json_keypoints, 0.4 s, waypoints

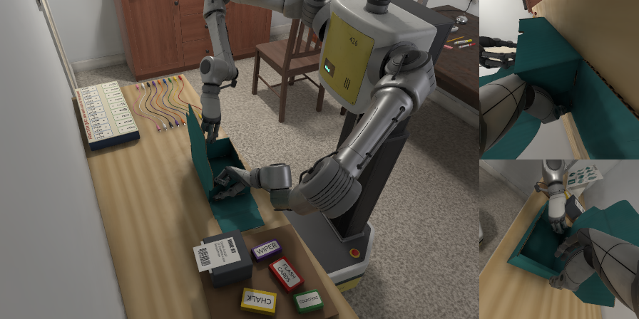R 524 -132 112, 21 -8 -97, 19 98 -4, 45, tips 14 20 134, 25 81 136, 7 81 135, -11 44 73. L 568 80 26, 86 10 -49, -11 99 1, 0, tips 17 -42 133, 26 -57 134, 6 -55 134, -11 -46 60. Base. Camera 778 806 911, -27 -67 -69, -94 35 3
{"right": {"points": [498.1, -122.0, 228.4, 517.7, -163.3, 112.8, 530.1, -99.9, 110.3], "thumb": [13.6, 20.5, 134.3], "index": [25.4, 81.2, 135.9], "middle": [6.9, 81.4, 135.4], "ring": [-10.9, 44.2, 73.1]}, "left": {"points": [463.9, 68.3, 85.2, 566.5, 90.0, 25.9, 568.7, 70.1, 25.8], "thumb": [17.3, -42.4, 133.0], "index": [25.9, -57.1, 134.4], "middle": [6.0, -54.6, 133.6], "ring": [-10.7, -46.4, 59.9]}, "base": [0.0, 0.0, 0.000]}

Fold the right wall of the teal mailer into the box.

{"right": {"points": [507.0, -99.0, 231.0, 506.6, -134.0, 111.7, 534.6, -75.6, 112.0], "thumb": [13.2, 20.4, 134.2], "index": [25.7, 80.9, 135.9], "middle": [6.8, 81.2, 135.6], "ring": [-11.0, 43.9, 71.8]}, "left": {"points": [462.7, 69.2, 72.8, 567.8, 90.5, 18.0, 569.9, 70.6, 17.9], "thumb": [20.2, -67.9, 122.0], "index": [22.1, -44.8, 129.4], "middle": [5.8, -44.9, 127.7], "ring": [-10.6, -45.6, 60.6]}}
